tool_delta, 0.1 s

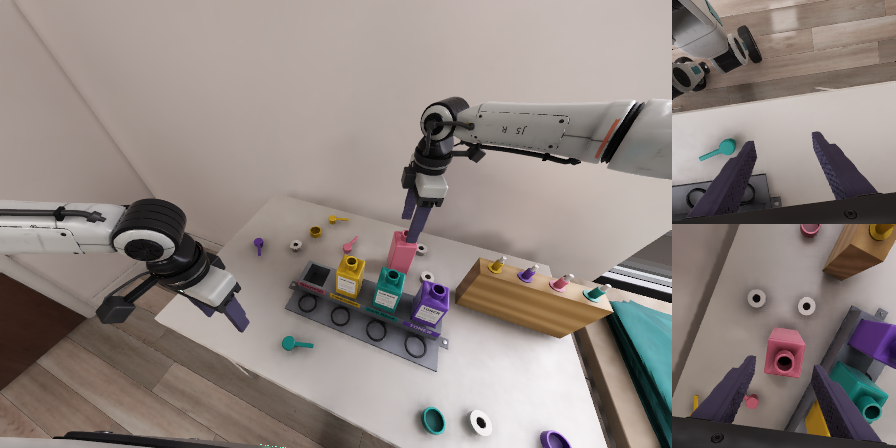R 185 401 397, 0 100 0, -8 0 -100, 72. L -225 459 192, 0 100 0, -93 0 37, 72. Base. Camera 587, 0 70 71, 100 0 0

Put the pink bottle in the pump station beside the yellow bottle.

R501501511500500500500 B500500500
